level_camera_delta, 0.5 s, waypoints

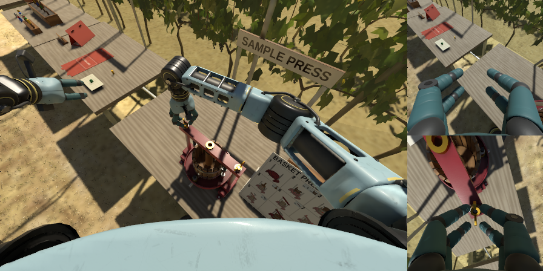R -75 497 373, 0 100 0, -93 0 -38, 15, tips 19 -15 131, 19 16 131, -19 15 131, -19 -15 131. L -419 346 381, -4 64 76, 100 0 5, 40, tips 19 28 131, 19 -28 131, -19 -28 131, -19 28 131. Base. Camera 825, 0 86 52, 100 0 0

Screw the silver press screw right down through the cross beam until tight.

R677490447501493501519t500490500i500509500m500510500r500490500 L501500500500500500499t500499500i500500500m500500500r500500500 B500500500
